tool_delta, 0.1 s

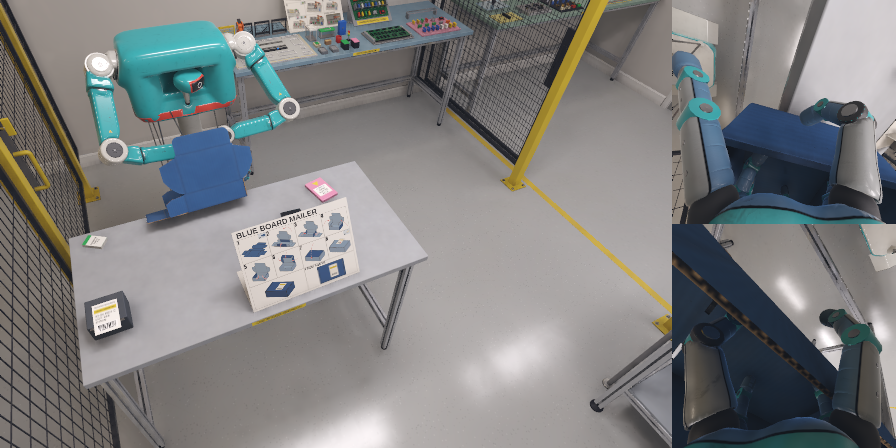R -503 1331 1356, 21 88 -43, 87 3 49, 101, tips 0 -57 123, 56 0 123, 0 58 123, -61 0 122. L -361 1297 1424, 21 91 -36, 98 -22 1, 49, tips 0 30 111, 95 0 110, 0 -32 112, -96 0 109. Base. Camera 2185, 4 74 68, 100 -5 0

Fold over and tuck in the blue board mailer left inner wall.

R501496510501510500485t500504501i500500500m500491502r510500502 L490506515503497505497t500500500i501500499m500504500r499500499 B500500500
